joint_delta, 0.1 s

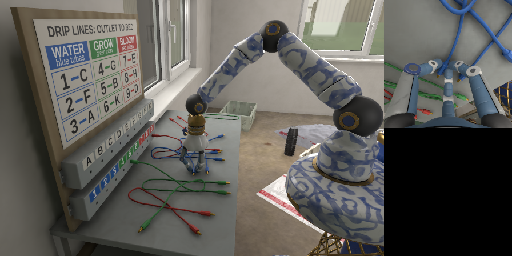R joints 63 51 41 104 -47 44 -164, 451 -246 15, 0 1 -100, -98 22 1, 10, tips 0 -22 147, 8 5 147, -6 5 147. Torso joints 513. Base. Camera 608 530 529, -16 -90 -40, -98 18 0

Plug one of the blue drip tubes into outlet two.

R498503497499497497503497t500520490i476486482m520487482 B500500500
